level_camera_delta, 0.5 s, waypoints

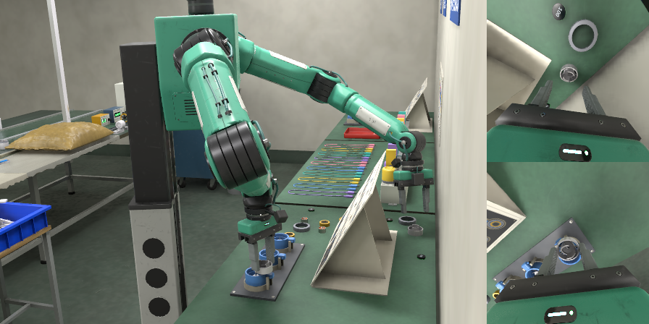R 21 600 1239, 4 100 -4, -71 0 -70, 44. L 508 604 1575, 2 97 -24, 99 1 11, 61. Base. Camera 684, -1 26 97, 100 5 0

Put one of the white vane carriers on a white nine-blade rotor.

R500500500500500500490 L504500494500500499500 B500500500
